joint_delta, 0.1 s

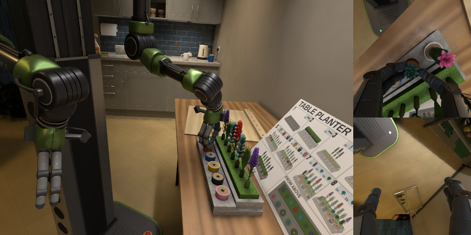R joints -2 -41 117 1 -107 34, 137 -267 119, 7 -35 -93, 89 -40 22, 126, tips 0 -75 146, 12 74 147, -12 74 147. L joints -14 -11 91 -38 -81 -86, 385 206 73, -2 -4 -100, 28 96 -4, 26, tips 0 21 145, 12 -22 146, -12 -22 146. Torso joints 828. Base. Camera 542 -451 453, -38 83 -40, 89 44 6

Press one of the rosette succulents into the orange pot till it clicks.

R499501500500499501500i500500500m500500500 L499504482499511509485t500479492i500519493m500520493 B500500500
